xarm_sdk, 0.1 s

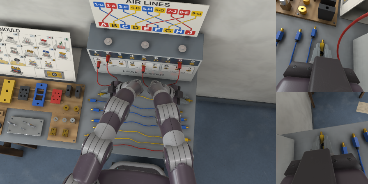R 536 -213 19, 2 -73 -69, -100 -3 0, 15. L 523 205 18, -2 73 -69, 100 3 0, 15. Base. Camera 127 -17 1487, 28 3 -96, 11 -99 0
right.set_servo_cartesian([535.6, -213.5, 18.5, -179.9, -46.6, -88.7])
right.set_gripper_position(139)
left.set_servo_cartesian([522.7, 204.6, 18.4, -180.0, -46.7, 91.8])
left.set_gripper_position(139)
base.move(0.0, 0.0, 0.0)

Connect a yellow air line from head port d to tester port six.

right.set_servo_cartesian([527.7, -213.4, 36.2, -180.0, -46.6, -86.6])
right.set_gripper_position(3)
left.set_servo_cartesian([514.6, 205.5, 36.1, -179.9, -46.7, 89.7])
left.set_gripper_position(3)
base.move(-0.1, 0.0, 0.0)
